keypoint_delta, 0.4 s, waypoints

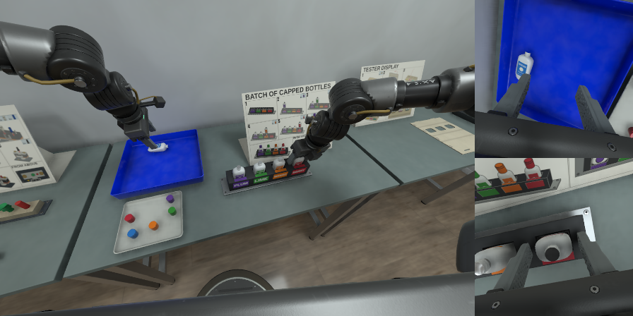R 239 461 414, -7 96 26, 97 0 25, 62. L -297 361 427, -2 94 34, 26 33 -91, 62. Base. Camera 543, 0 74 67, 100 0 0

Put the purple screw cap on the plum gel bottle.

R515437487509503506510495505 L500500500 B500500500
